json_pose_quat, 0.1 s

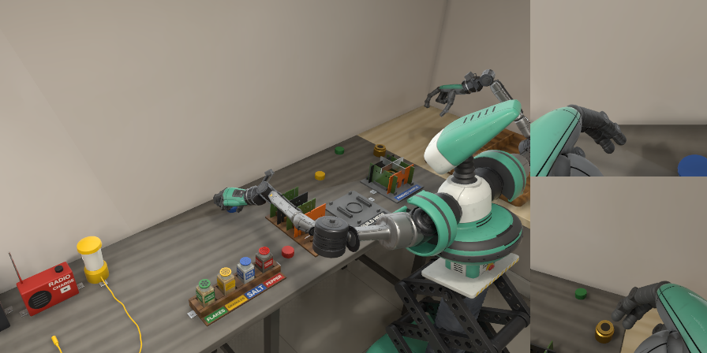R 446 -358 300, 14 45 -88, 99 -5 13, 60, tips 16 9 125, 24 84 125, 6 84 125, -10 41 66, -22 39 59. L 672 513 80, 45 0 -89, -71 -61 -36, 60, tips 16 -9 125, 24 -84 126, 6 -84 125, -10 -40 66, -22 -39 60. Base. Camera -499 1246 1130, 66 -51 -56, -61 -79 0
{"right": {"position": [0.446, -0.358, 0.300], "rotation": [0.116, -0.691, -0.680, -0.215], "gripper": 0.060, "thumb": [0.016, 0.009, 0.125], "index": [0.024, 0.084, 0.125], "middle": [0.006, 0.084, 0.125], "ring": [-0.010, 0.041, 0.066], "little": [-0.022, 0.039, 0.059]}, "left": {"position": [0.672, 0.513, 0.080], "rotation": [0.102, -0.873, 0.430, -0.208], "gripper": 0.060, "thumb": [0.016, -0.009, 0.125], "index": [0.024, -0.084, 0.126], "middle": [0.006, -0.084, 0.125], "ring": [-0.010, -0.040, 0.066], "little": [-0.022, -0.039, 0.060]}, "base": [0.000, 0.000, 0.000]}

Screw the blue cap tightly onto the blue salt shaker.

{"right": {"position": [0.446, -0.358, 0.301], "thumb": [0.015, 0.009, 0.125], "little": [-0.021, 0.039, 0.059]}, "left": {"position": [0.708, 0.481, 0.066], "rotation": [0.040, -0.912, 0.398, -0.096], "thumb": [0.015, -0.009, 0.125], "little": [-0.021, -0.039, 0.060]}, "base": [0.000, 0.000, -0.001]}
